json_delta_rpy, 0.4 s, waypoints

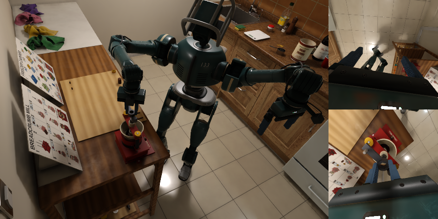R 529 -118 282, 0 0 -100, -41 91 0, 28. L 438 432 433, 0 1 -100, 72 -69 0, 110. Base. Camera 1095 266 989, -66 -27 -71, -47 88 10

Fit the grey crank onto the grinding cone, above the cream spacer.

{"right": {"position": {"x": -0.3, "y": 2.7, "z": -18.7}, "rotation": {"roll": 0.0, "pitch": 0.0, "yaw": 1.9}, "grip": 0.00}, "left": {"position": {"x": -0.2, "y": -0.2, "z": 0.3}}}
